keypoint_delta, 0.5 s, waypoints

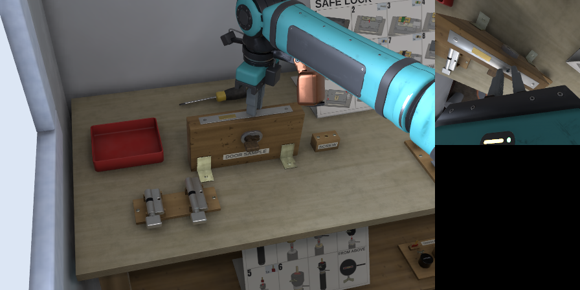R 93 648 828, 0 100 0, 51 0 86, 18. Base. Camera 800, 1 68 73, 100 -2 0

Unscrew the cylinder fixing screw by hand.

R500509500504500498497499502 B500500500
